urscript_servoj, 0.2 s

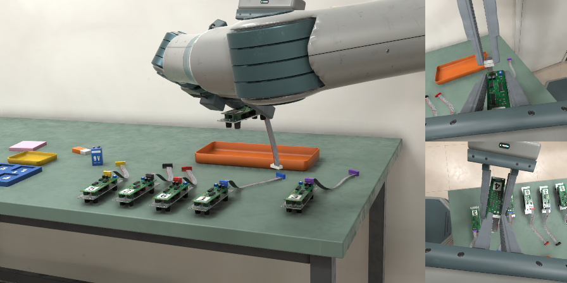R joints 93 11 -80 80 -84 82 -15, 657 99 248, 3 34 -94, 100 -9 0, 17. L joints 82 46 -88 85 142 -58 104, 651 113 194, -8 -86 -50, -100 10 0, 39. Torso joints 667. Camera 44 1191 446, 54 -81 -24, -84 -54 -4
servoj([1.6228, 0.1875, -1.3968, 1.3964, -1.4691, 1.4227, -0.2646]) # right
rq_move(222) # right
servoj([1.4250, 0.7995, -1.5379, 1.4918, 2.4738, -1.0162, 1.8188]) # left
rq_move(177) # left
set_torso([0.667])

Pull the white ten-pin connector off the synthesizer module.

servoj([1.6550, 0.2149, -1.3971, 1.3879, -1.4575, 1.4548, -0.1872]) # right
rq_move(255) # right
servoj([1.3587, 0.7864, -1.5369, 1.4625, 2.4626, -0.9988, 1.7600]) # left
rq_move(196) # left
